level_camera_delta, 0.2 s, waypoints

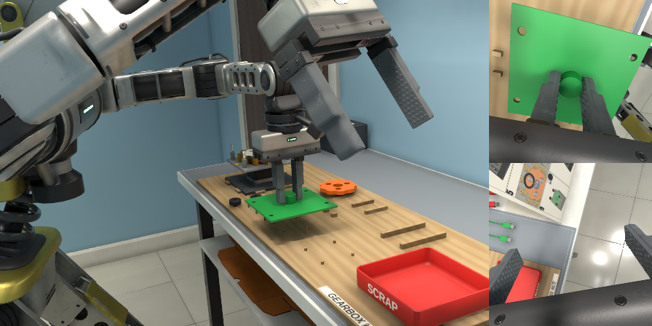R 108 90 403, 40 83 -38, -68 0 -73, 110. L 55 302 848, 0 100 0, -93 0 -37, 23. Base. Camera 378, -2 27 96, 100 8 0

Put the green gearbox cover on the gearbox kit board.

R500500500500500500500 L501529501500500500477 B500500500
